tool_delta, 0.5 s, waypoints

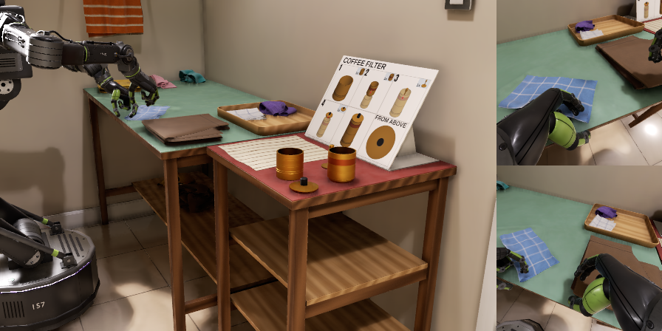R -390 360 1829, -32 88 35, 88 14 45, 38, tips 15 20 124, 24 73 125, 6 73 125, -10 40 66, -21 39 60. L -489 442 1988, 11 88 -46, -88 -12 -46, 38, tips 15 -20 124, 24 -73 125, 7 -73 125, -10 -40 66, -21 -39 59. Base. Camera 1243, 0 31 95, 100 1 0

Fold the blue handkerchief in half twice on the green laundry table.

R633482594500500500501t500500500m500501500r500500500l500499500 L372522441499499499501t500500500m498497501r500500500l499500500 B500500500
